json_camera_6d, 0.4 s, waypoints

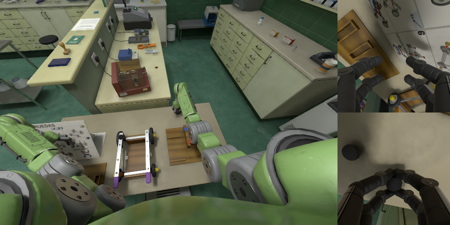R 76 -8 919, -1 55 83, -91 34 -23, 0, tips 19 -6 146, 18 6 145, -18 7 146, -18 -5 146. L -562 201 615, 14 60 79, 42 -76 50, 38, tips 18 27 146, 18 -27 146, -18 -27 146, -18 27 147. Base. Head -8 56. Camera 791, 0 -56 -83
{"right": {"position": [0.076, -0.008, 0.919], "rotation": [0.411, 0.762, -0.500, -0.912, 0.340, -0.232], "gripper": 0.000, "thumb": [0.019, -0.006, 0.146], "index": [0.018, 0.006, 0.145], "middle": [-0.018, 0.007, 0.146], "ring": [-0.018, -0.005, 0.146]}, "left": {"position": [-0.562, 0.201, 0.615], "rotation": [-0.897, -0.257, 0.361, 0.419, -0.756, 0.503], "gripper": 0.038, "thumb": [0.018, 0.027, 0.146], "index": [0.018, -0.027, 0.146], "middle": [-0.018, -0.027, 0.146], "ring": [-0.018, 0.027, 0.147]}, "base": [0.000, 0.000, 0.000], "head": [-0.140, 0.979]}

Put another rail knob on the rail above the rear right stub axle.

{"right": {"position": [0.004, 0.015, 0.818], "rotation": [0.779, 0.537, -0.325, -0.627, 0.648, -0.431], "gripper": 0.001, "thumb": [0.018, 0.001, 0.142], "index": [0.018, -0.005, 0.140], "middle": [-0.018, -0.005, 0.141], "ring": [-0.018, 0.008, 0.140]}, "left": {"position": [-0.562, 0.201, 0.614], "rotation": [-0.897, -0.257, 0.361, 0.419, -0.756, 0.503], "gripper": 0.040, "thumb": [0.018, 0.027, 0.146], "index": [0.018, -0.027, 0.146], "middle": [-0.018, -0.028, 0.146], "ring": [-0.018, 0.027, 0.147]}, "base": [0.000, 0.000, 0.000], "head": [-0.138, 0.979]}
